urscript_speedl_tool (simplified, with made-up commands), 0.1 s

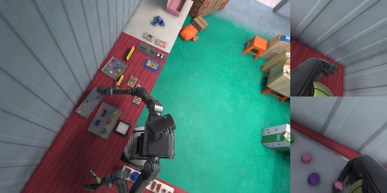R -221 1758 636, -11 99 -4, -79 -6 61, 5, tips 18 32 106, 18 60 108, 6 44 71, -10 40 63, -21 39 57. L -200 1337 -132, -90 18 39, 29 -42 86, 96, tips 15 12 123, 21 -106 124, 4 -106 125, -13 -107 122, -28 -104 102. Base. Camera 1761, 13 93 33, 99 -14 0

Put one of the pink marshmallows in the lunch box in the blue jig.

right: speedl(in_tool([-0.004, 0.005, -0.005, 0.00, 0.00, 0.00]), a=5)
right: rq_move(247)
right: set_thumb([0.000, 0.000, 0.000])
right: set_index([0.000, 0.000, 0.000])
right: set_middle([0.000, 0.000, 0.000])
right: set_ring([0.000, 0.010, 0.001])
right: set_little([-0.010, 0.010, -0.008])
left: speedl(in_tool([0.000, 0.000, 0.000, 0.00, 0.00, 0.00]), a=5)
left: rq_move(0)
left: set_thumb([0.000, 0.000, 0.000])
left: set_index([0.000, 0.000, 0.000])
left: set_middle([0.000, 0.000, 0.000])
left: set_ring([0.000, 0.000, 0.000])
left: set_little([0.000, 0.000, 0.000])
set_base([0.000, 0.000, 0.00])
